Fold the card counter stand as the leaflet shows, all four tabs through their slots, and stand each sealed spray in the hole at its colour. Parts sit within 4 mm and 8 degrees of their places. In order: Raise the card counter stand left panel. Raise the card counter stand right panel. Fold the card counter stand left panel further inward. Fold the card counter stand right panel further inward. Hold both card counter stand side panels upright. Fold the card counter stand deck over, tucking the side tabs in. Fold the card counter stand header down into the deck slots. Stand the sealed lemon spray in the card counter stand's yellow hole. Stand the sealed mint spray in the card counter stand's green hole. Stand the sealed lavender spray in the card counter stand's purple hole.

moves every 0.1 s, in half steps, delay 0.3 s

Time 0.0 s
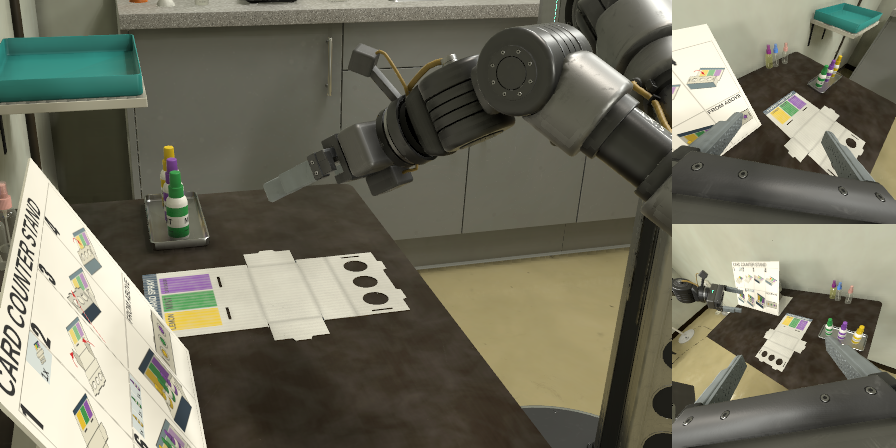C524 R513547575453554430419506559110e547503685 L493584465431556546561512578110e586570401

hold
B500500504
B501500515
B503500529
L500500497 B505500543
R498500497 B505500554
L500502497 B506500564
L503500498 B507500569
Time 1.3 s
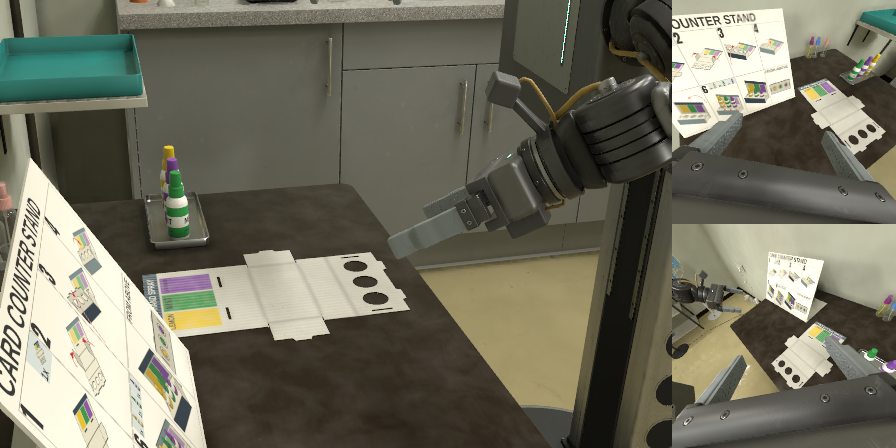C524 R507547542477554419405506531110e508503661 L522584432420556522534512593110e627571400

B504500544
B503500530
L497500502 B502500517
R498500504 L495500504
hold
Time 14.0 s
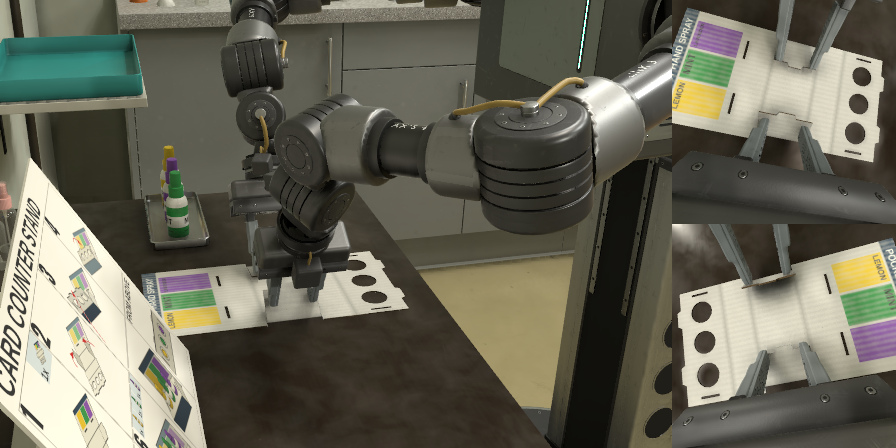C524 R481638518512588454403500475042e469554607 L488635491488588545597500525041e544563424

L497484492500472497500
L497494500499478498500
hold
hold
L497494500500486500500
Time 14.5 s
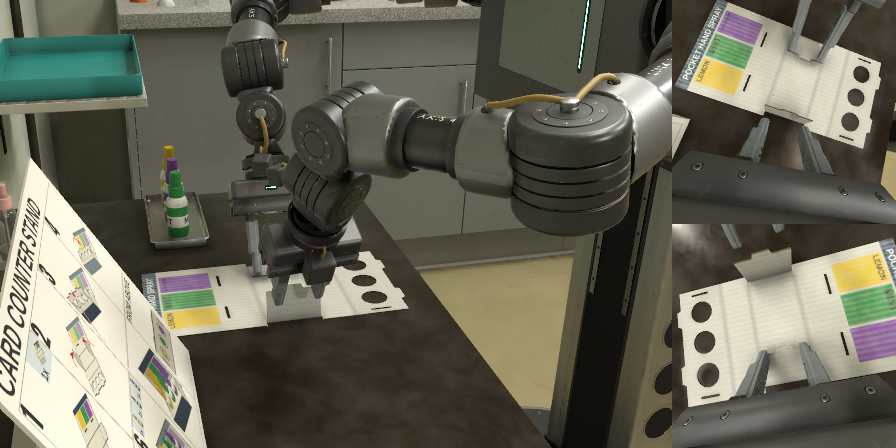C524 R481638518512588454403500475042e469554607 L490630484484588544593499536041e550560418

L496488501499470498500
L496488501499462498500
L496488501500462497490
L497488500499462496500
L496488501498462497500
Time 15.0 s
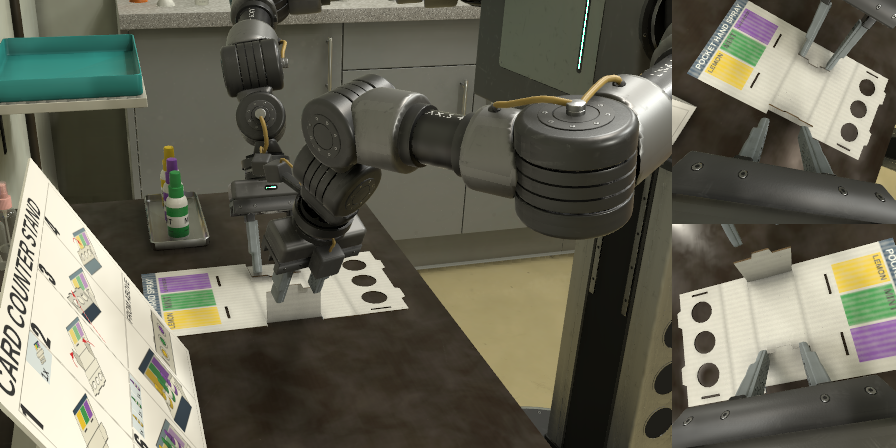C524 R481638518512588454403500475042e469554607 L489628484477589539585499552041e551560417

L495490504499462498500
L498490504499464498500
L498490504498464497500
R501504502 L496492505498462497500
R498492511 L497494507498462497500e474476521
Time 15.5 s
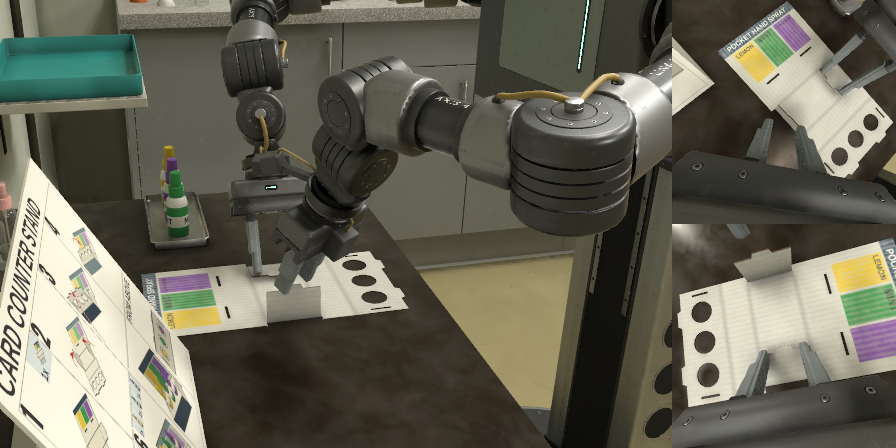C524 R481638518512588454403500475042e469554607 L489625484467590528561498579031e550560418

R495480524 L499496508498462497500e471460521
R490478537 L498494511499464498500e470460527
R488480548 L498496511499462498500e466452535
R488478548 L499500508498462497500e463448541
R489474543502502499500 L499504508498462497500e462446547
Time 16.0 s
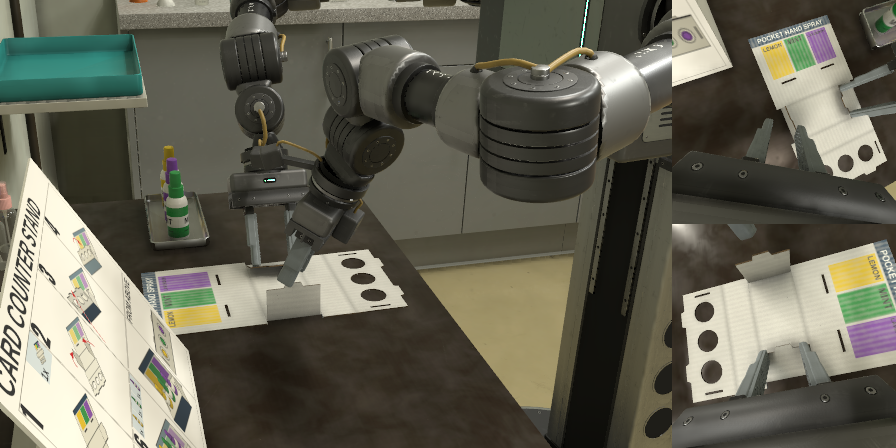C524 R480637520511588454403500475042e469552609 L488623486462591516534498594031e544554423

R490476527502516499500e501484519 L499506508498462497500e465454550
R495484511502530499500e502490513 L500506507500462497500e467460551
R497488502502536499500 L499508506500462497500e472464550
R494486502502538499500 L498506504498464497500e473470551
R494488505503538498500 L500504503499478498500
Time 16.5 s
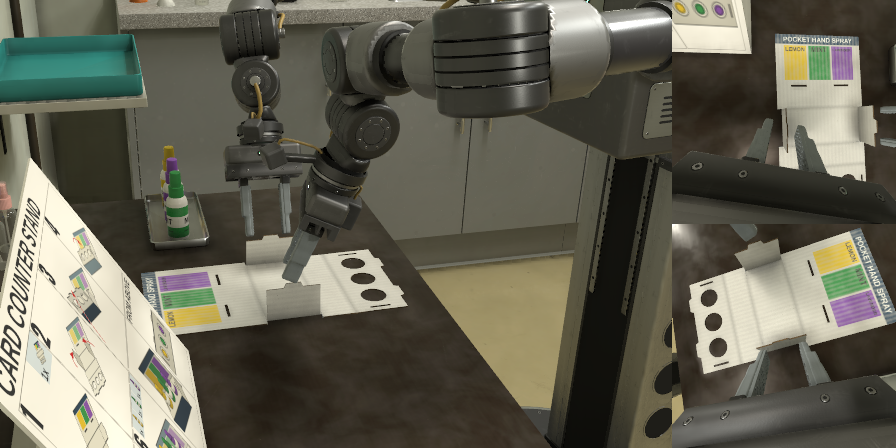C524 R477630531508589454401500483042e470547621 L487624488461592499495499600031e534542434

R496488505503538498490
R497488502504536499500
R497488500503536500500
R499488498502538499500 L501500502
R500488500502538499500
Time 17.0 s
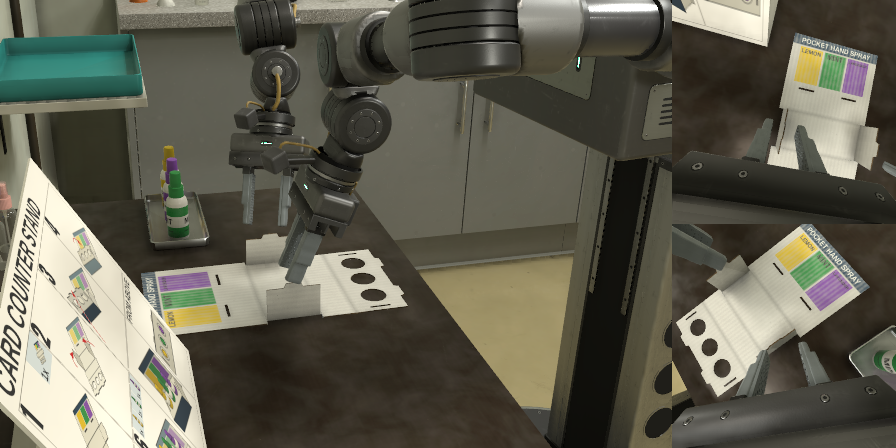C524 R476627532494589456402502519034e470545621 L487625489463593491474499597031e529536443

R500490497503538498500
R501492494504538499500
R503492490504538499500 L500500497
R503494490502538499500e500476438
R503496493502536499500
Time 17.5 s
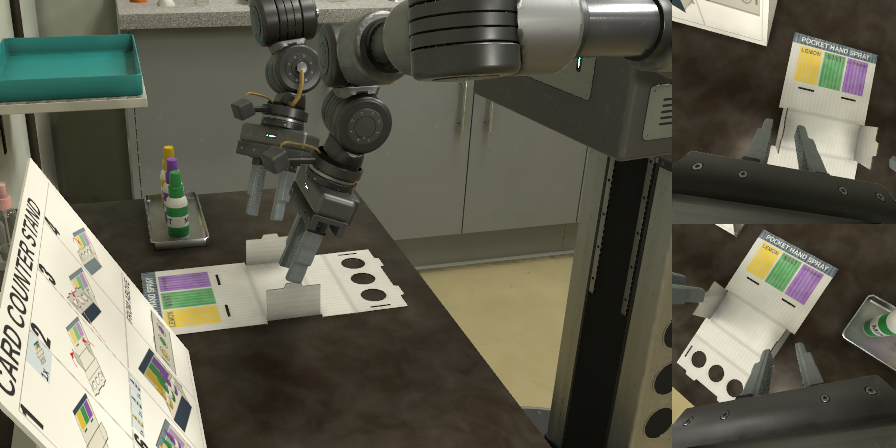C524 R476624532480591463414503551032e469542613 L487625489463593491475499597031e529536443

R503498493503536498500
R504500492503538498500
R504504492504538499500e512474427
R501506492503538500500e516466427
R501506492502538499500e520464429
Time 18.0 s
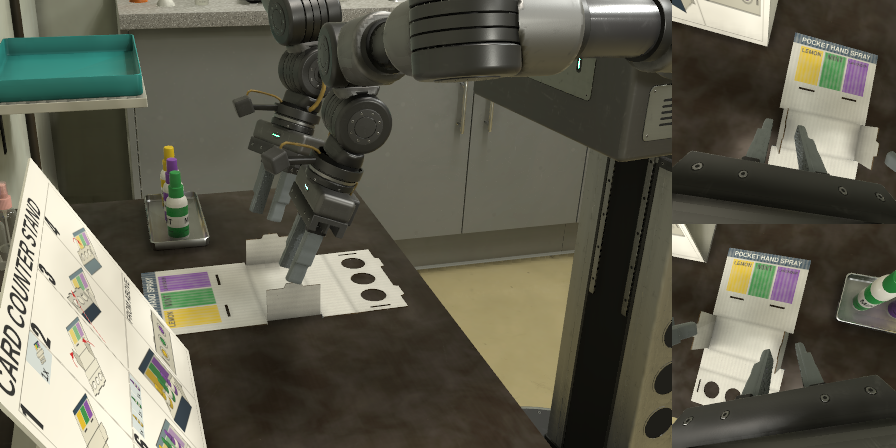C524 R476623530470592474437502578032e469536599 L487625489463593491475499597031e529536443

R503506493503538498500e520468436
R502506496503536498500
R502504499502522499500
hold
hold
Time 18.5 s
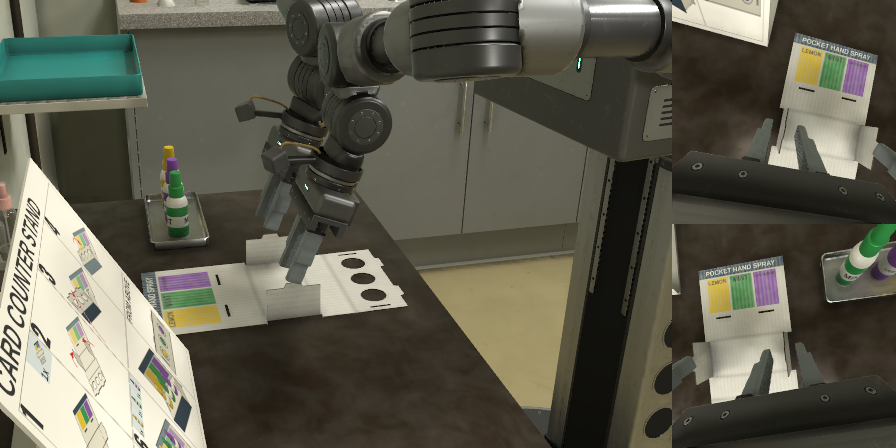C524 R477624528464593488468500595032e473528581 L487625489463593491475499597031e529536443

R502500499500500500500
R502500499
hold
hold
hold
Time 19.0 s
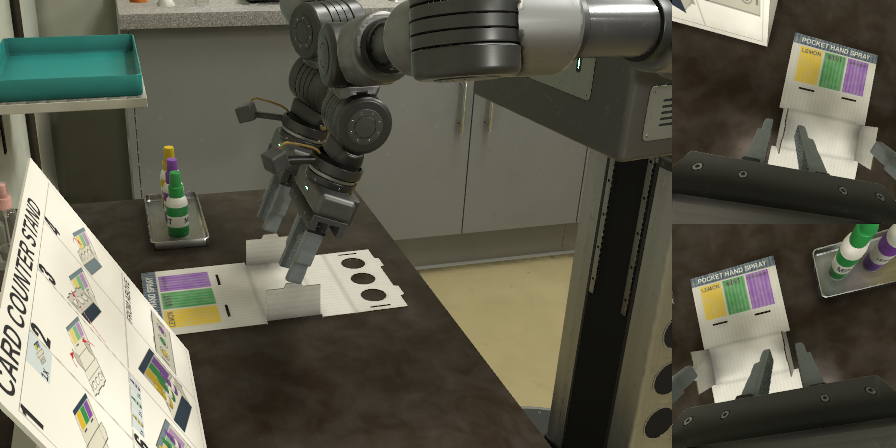C524 R477625528464593490475500597032e474528577 L487625489463593491475499597031e529536443

R498518501 L500518500
R498534501 L500536500
R497544502 L500544500
R497542502 L500540500500498500500e493522507
R500536503 L500534500e495518506
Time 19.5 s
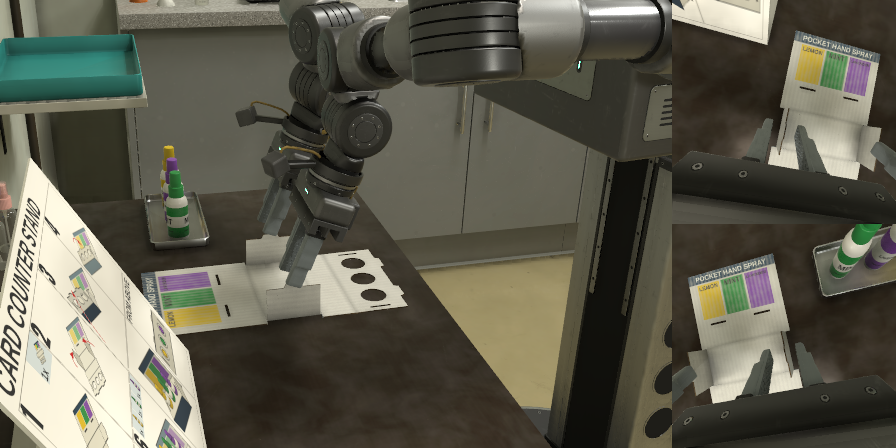C524 R477627528464593491475500597032e474529577 L487628489464593491475499597031e529537443

R502526503500498500500 L500526500
R500514503 L502516499
hold
R500500500
R502498499500500500468 L500498500500500500468
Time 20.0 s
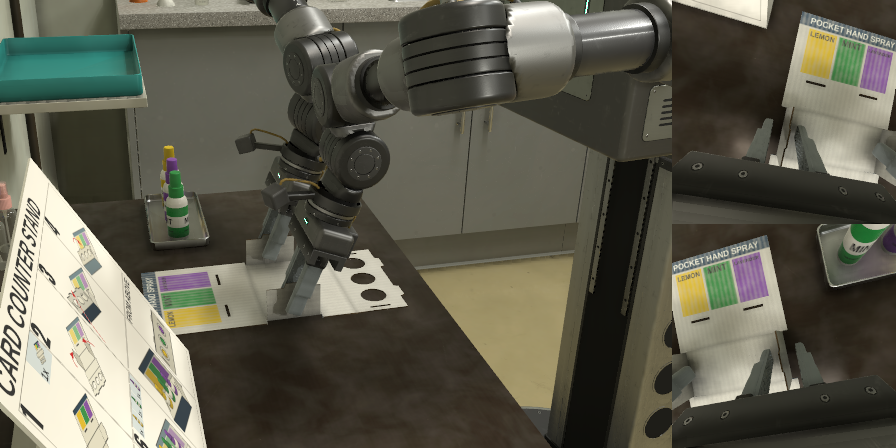C524 R477636528464593490474500597032e473538576 L487637489464593491474500596031e528544444

hold
R500500500
hold
hold
hold
R500500500502500499500 L500500500500500497500
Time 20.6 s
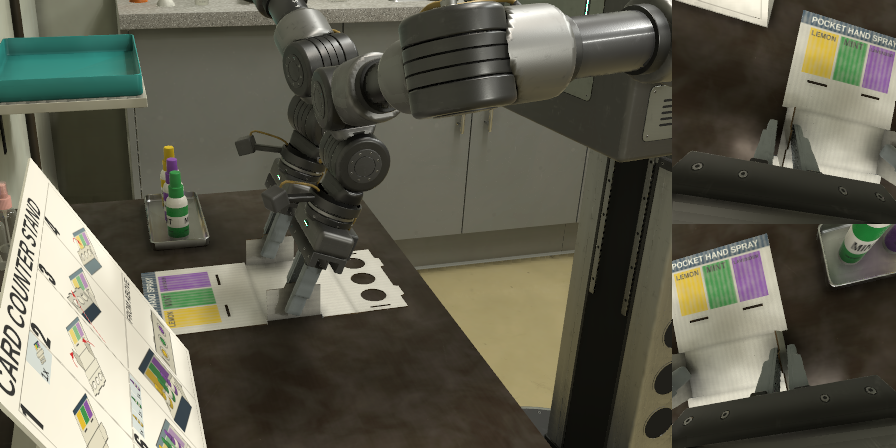C524 R476637528464593490474500596003e473538577 L487637489464593491474500596013e529545444

R497496500505500486500 L499496498504500485500
R494492499507500473500 L496494498506500471500
R492492499509500464500e493486527 L493492497509500464500
R491492501509500464500 L492492499509500464500
R492492499509500464500 L493492497510500463500
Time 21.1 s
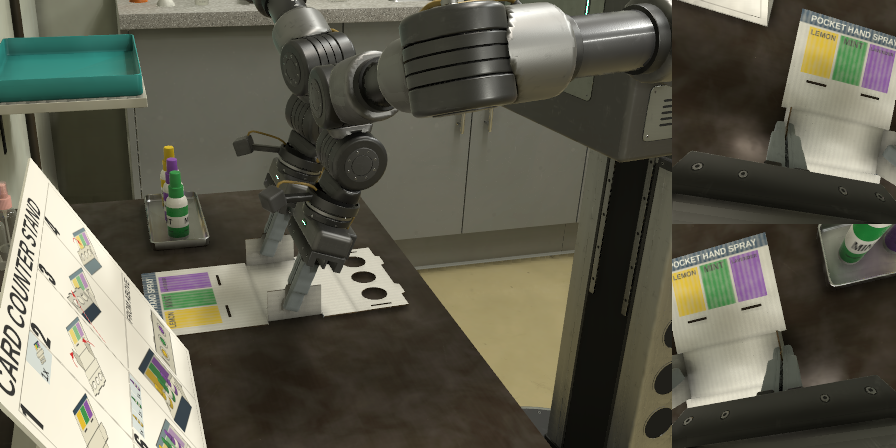C524 R476636528468594492474499596001e473538578 L487637489468594492474500597001e529544444

R492492499510500463500 L493494497510500463500e482488540
R492494499511500465500 L492494496510500463500
R492494499510500466500 L492494496509500464500e477494568
R492494499508500470500 L492496496507500468500e475496575
R492496499506500478500 L493498497505500476500e480494568
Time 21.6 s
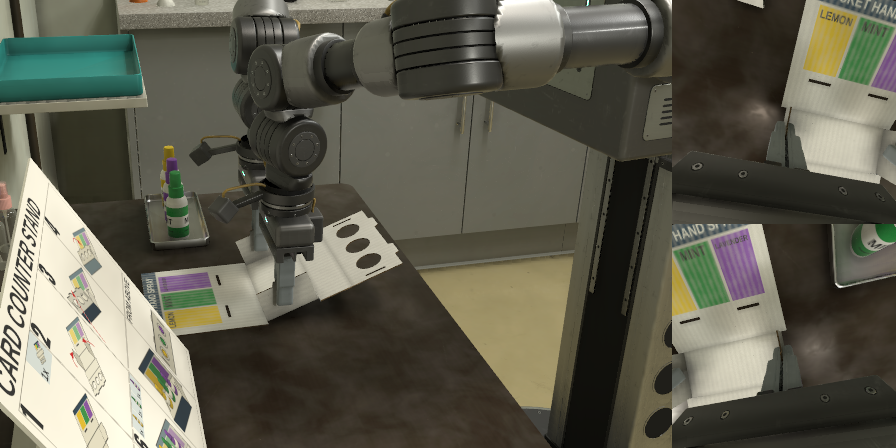C524 R474634528501600500474500596001e472536582 L485634488501600501474500597001e526541450

R497498500505500489500 L497498500
R500500500501500502500 L502500499498500501500
R505504504496500515500 L506504501493500515500
R508504504494500526500 L508506501491500526500
R510506503492500533500 L510506500492500533500
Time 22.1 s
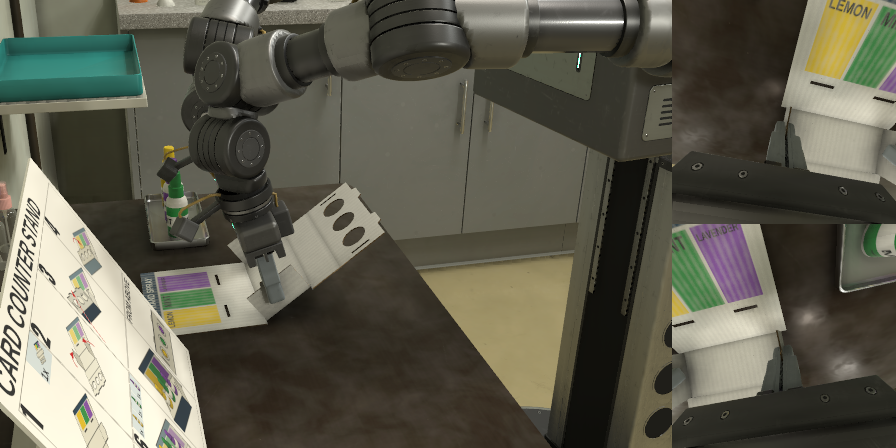C524 R472633527524597506474500597001e474538576 L483633488524597507474499596001e521540465

R510508503490500534500 L510508500491500536500
R508508504491500536500 L508508501490500534500
R508508504491500536500 L508510501490500534500e514510465
R507510503491500536500 L508510501491500536500e510518473
R508510501490500534500 L508510501490500534500
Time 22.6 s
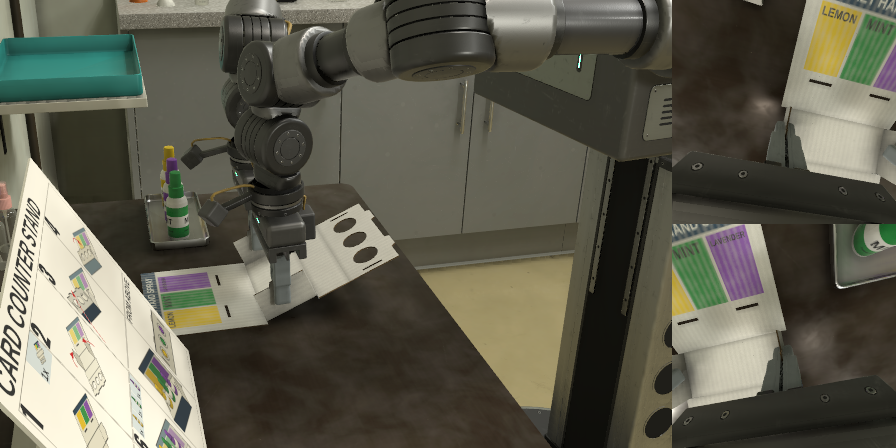C524 R474634528501600500474500597001e472537582 L485634488501600500474500596001e525538452

R506508501491500529500 L507510500492500530500
R506506501494498522521 L506508501495500524521
R503504500497498512500 L503504500497500512500
hold
hold
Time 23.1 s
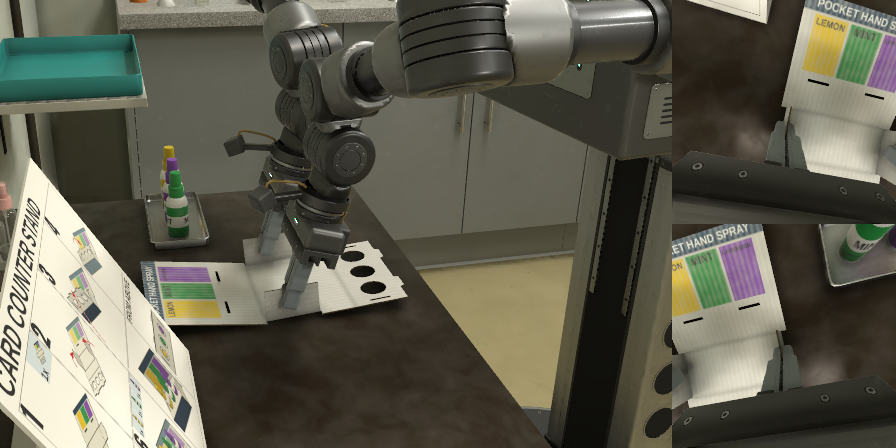C524 R476636528469595491474500597001e472538579 L487636489469595492474500597001e528540445

hold
hold
R500470500501502502500 L500470500
R497440500501500502500e504448502 L501442502498502501500
R488434494500490500500e501442519 L508436504497514502500
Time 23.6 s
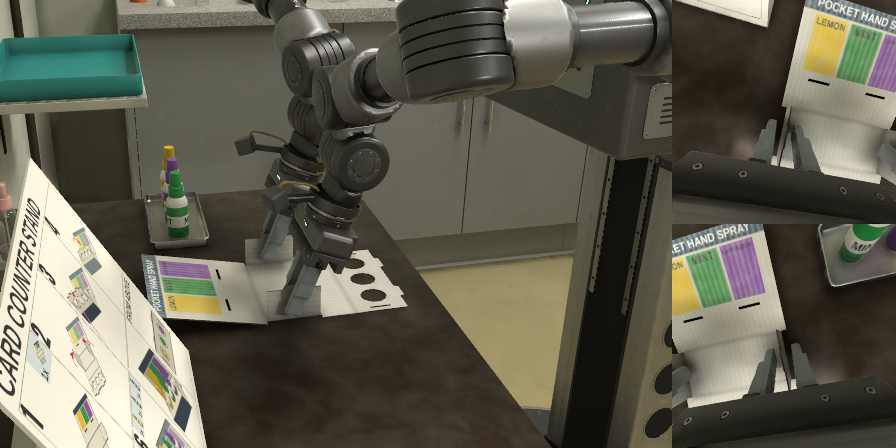C524 R476637528464593490474500596022e473539577 L487637489464593491474500597022e528541445

R473444487502478499478 L513444511494528502478
R460468479502470499500 L522462514492534503500
R451486473500464497500 L534478520492536503500
R450496475500462497500 L541490522492536503500
R451498473500462500500 L544494523492536503500
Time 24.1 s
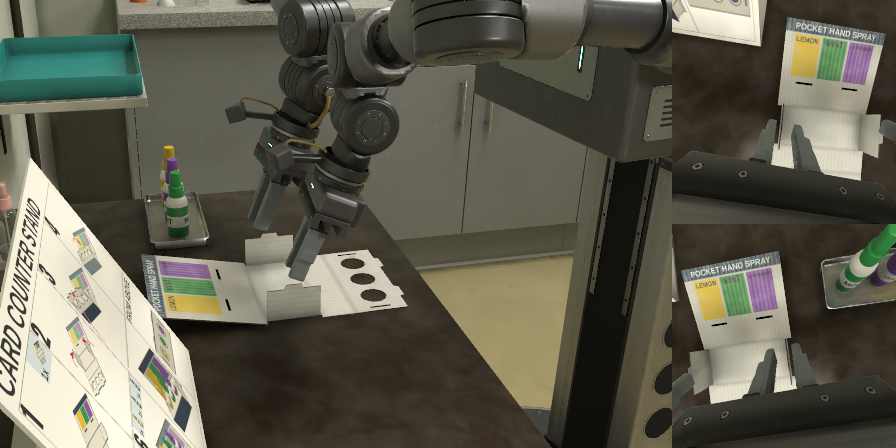C524 R472623526465593487463499593022e473528580 L489623490461592493487503599019e529532444

R453498472500462500500 L548498525492538503500e502490499
R454498474500462500500 L548500525492538503500
R452498475500462500500 L545500524492536503500
R452498475500462500500 L545498524494536502500
R452500475500462500500 L545498524494536502500
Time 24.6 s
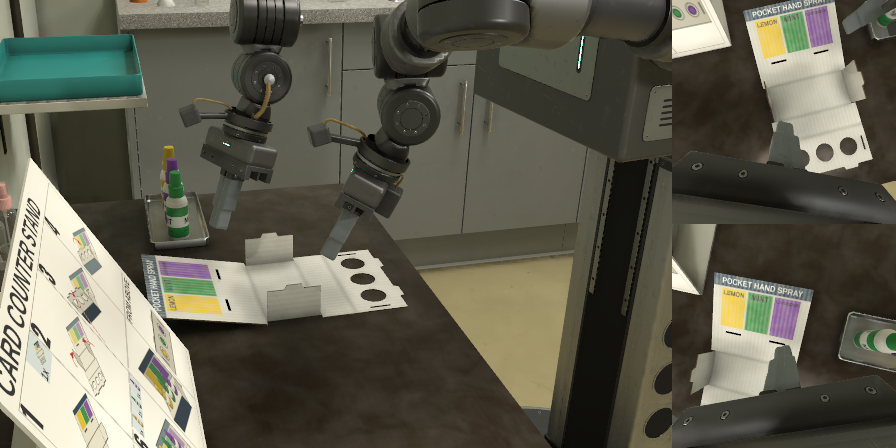C524 R460622520472593478436499577000e471529588 L499621496457590500518509598000e530528443

R455508476502462499500 L548498525492536503500
R466524480502462499500 L548498525492536503500
R476540488499464498500e499526486 L546498526492536503500
R486550495500478500500e499532488 L546500526492538503500
R493552500500492500500e500530490 L544504527492538503500
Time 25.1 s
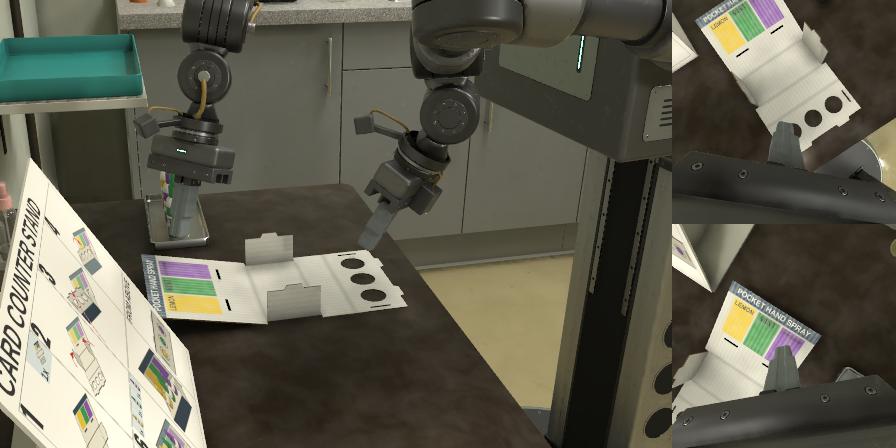C524 R447623512484594470412499547000e471531588 L513621503456589509553517583000e529528445

R499546498e500528493 L543514526492536503500
R498532497498500501500 L539522526492536503500
R499524498 L529532526492538503500
R498522501 L518542522492538503500
R497516500 L508546519492536503500
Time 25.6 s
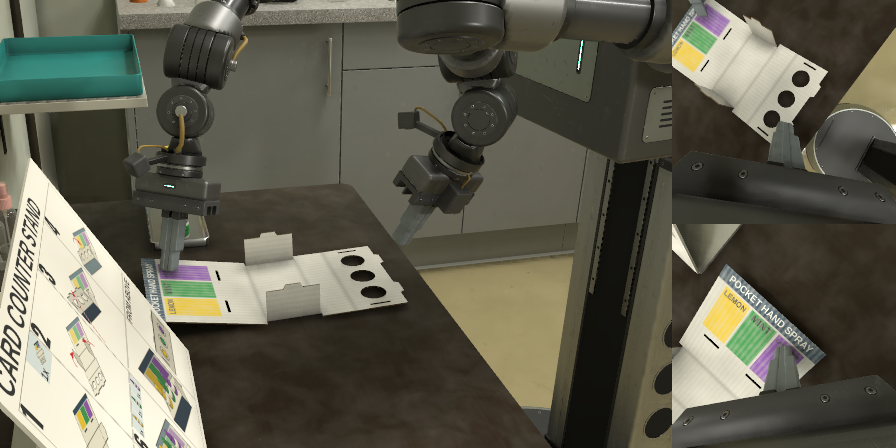C524 R444636511489594468406500534000e471539584 L525622510458589518577525559000e527530451

R500510500 L504548516492534503500
L501546514494524502500e514568475
L499540513498512501500e512552486
L500524507
L501508502500502500500
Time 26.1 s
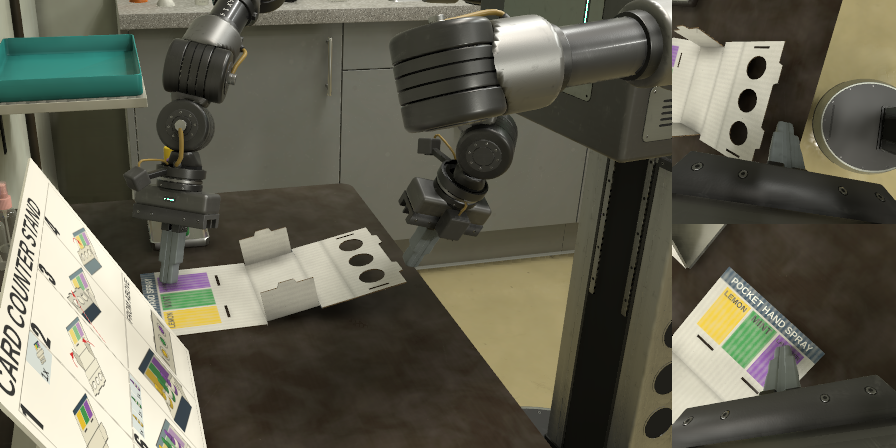C524 R443640511488594468406500534000e471543583 L529634516463589524591530528000e527549448

hold
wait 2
R500506500
R500508500
hold
R500510500
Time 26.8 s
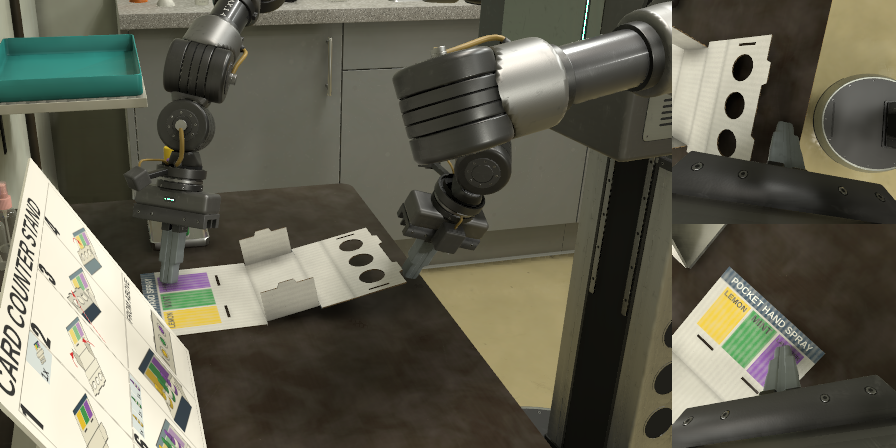C524 R443640511488594468406500534000e471543584 L529638517463590525592531524000e529556446

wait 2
L476490495
R500512500 L456476490
R500514500 L461460491
L473446493
L470434492
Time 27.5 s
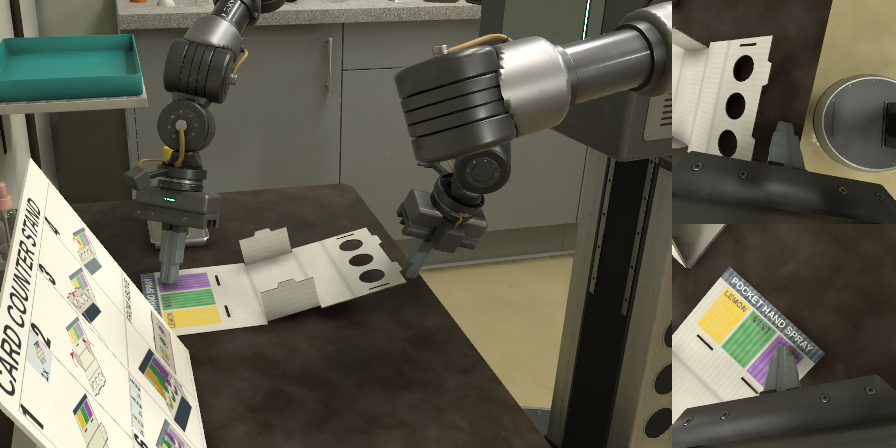C524 R443640511488594467406500534000e471543583 L527638517463589525592531525000e529555444

L457434489
L445440485501498502500
L437450484e519454474
L430460481
L427470481
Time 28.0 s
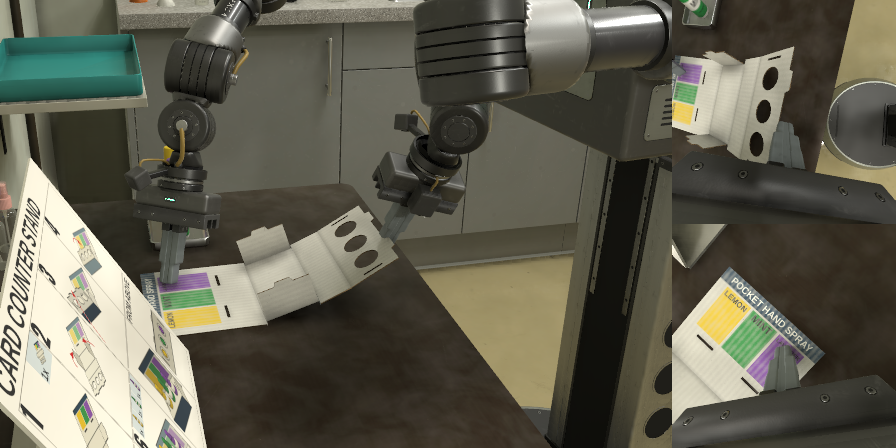C524 R443640511488594467406500534000e471543583 L518622514464590525592530524000e531540440

L425480478500500503500
L425492478497500507500
L421508476498500511500
L421522476498500514500
L429534480496498515500
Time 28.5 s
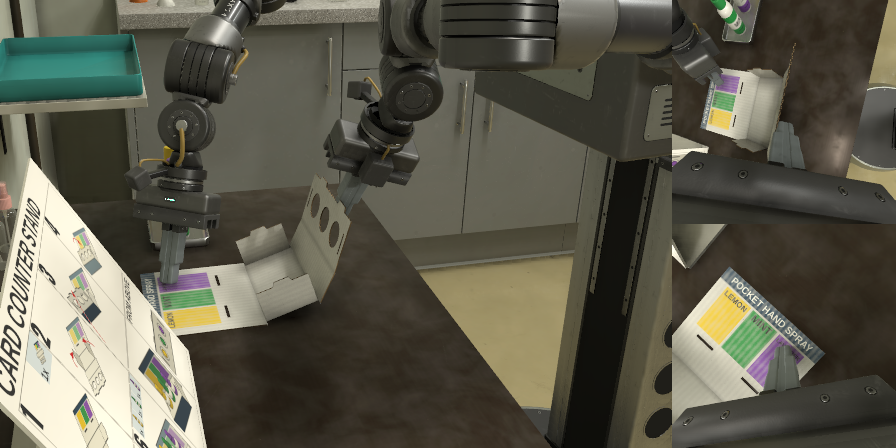C524 R443640511488594467406500534000e471543583 L501612510463589525592531525000e535532434

L441542483495498514500e494536505
L460540489497500512500e498532501
L475536493497500510500
L488530497
L492528499500500503500
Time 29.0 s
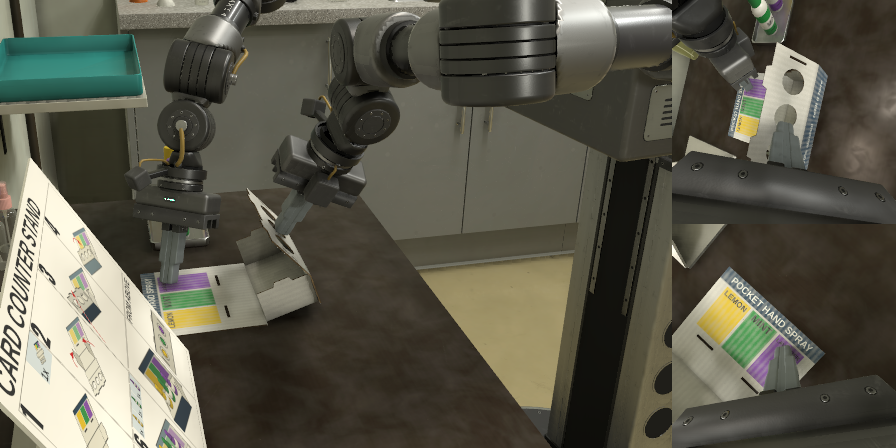C524 R443640511488594467406500534000e471543583 L482617505453585523587542524000e535540433

L497522500
L500518500
L498514501
L497512500
L497512500
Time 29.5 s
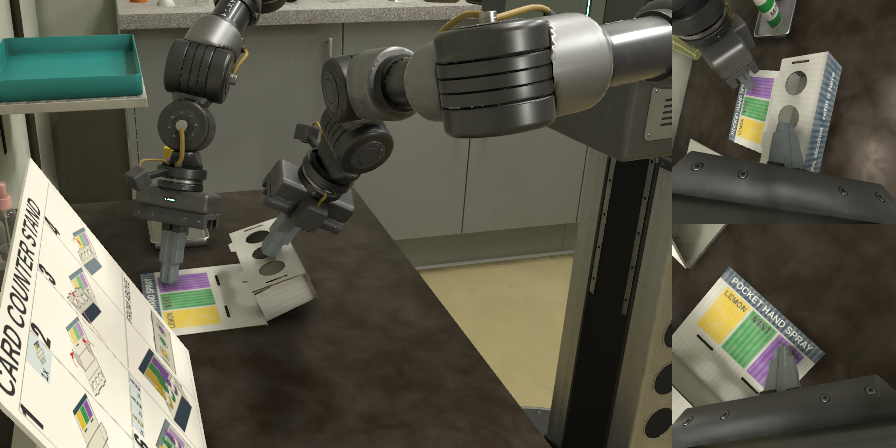C524 R443640511488594467406500534000e471543583 L479624504449583522585547523000e535546433

L496514498
hold
R500516500
hold
hold
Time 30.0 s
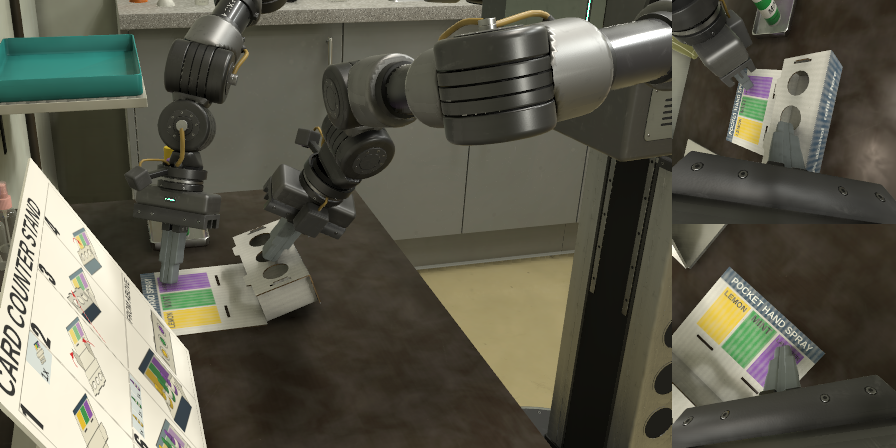C524 R443640511488594467406499534000e471543583 L479626504448583522585547523000e535547433

L499504498499498498500
R502512499 L503496500
R502496499502496499500
R502476499500490500500 L503500500
R500458497498482504500 L508502501
R500454500496474505500 L514502505
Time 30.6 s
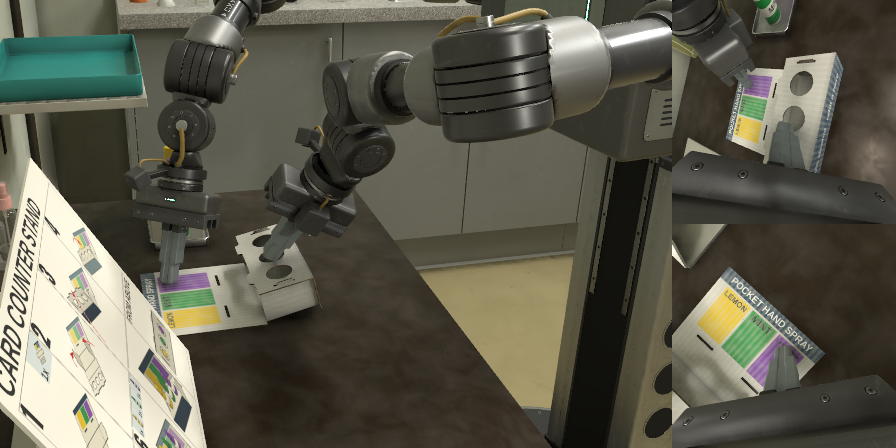C524 R443640511488594467406500534000e471543583 L480625504448583521585547524000e535547433

R492460499496468505500 L514506505
R483468497496468505500 L511510505
R471478494496468505500 L507512503
R465490493496468505500 L504510502
R463498492497468507500 L503506500
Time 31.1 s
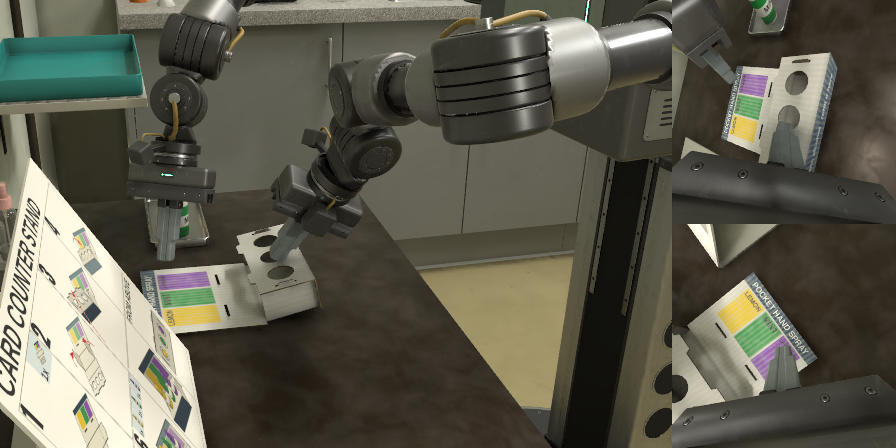C524 R442630510492593463401496513000e471536586 L482626505448583521585547524000e535547433

R464502494499470506500e502522479
R469510495498470504500
R478516496496474505500
R488512497498484504500
hold
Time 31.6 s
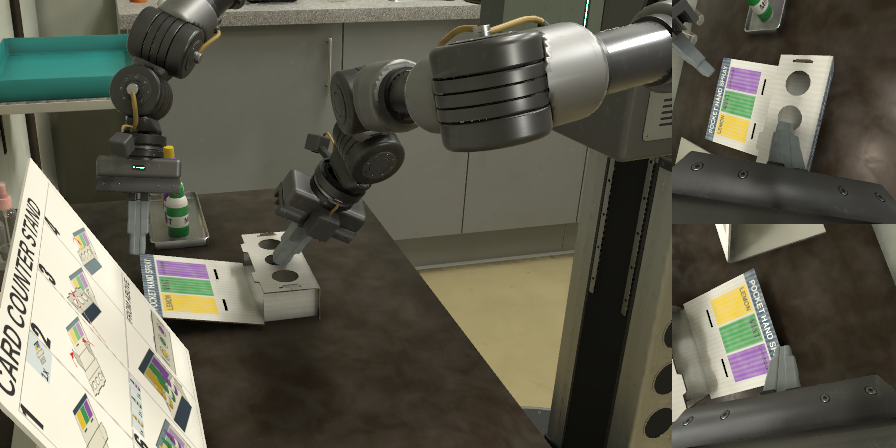C524 R433628509499592460402492483000e472537582 L483628505449583521585547524000e535549433

hold
hold
L499504498
L499508498
L500510500
hold
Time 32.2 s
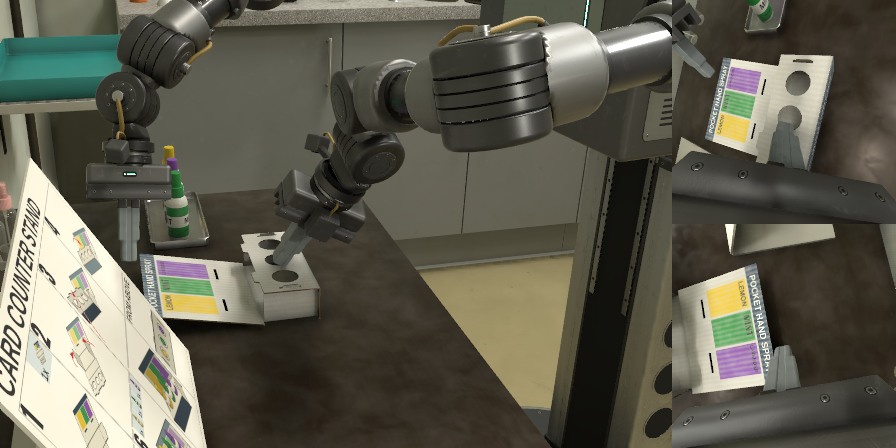C524 R431630508502591459404490473000e472541579 L483628505449583521585547524000e535549433

hold
R497514502
R495526504499502498500 L500512500
R498530504499504498500 L500514500
R500526503 L500514500
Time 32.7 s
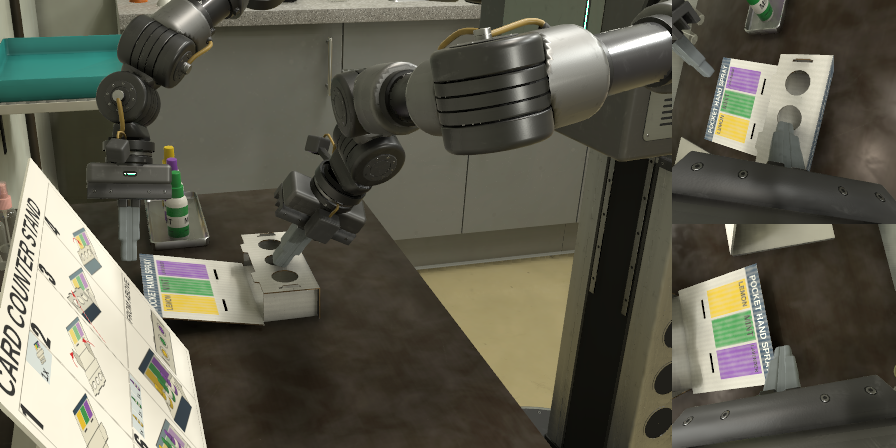C524 R431630508501591459404489474000e472541579 L483628505448583521585547524000e535549433

R505514504 L500514500
R512498503
R517474503 L500516500
R518456504
R524448505500500497500
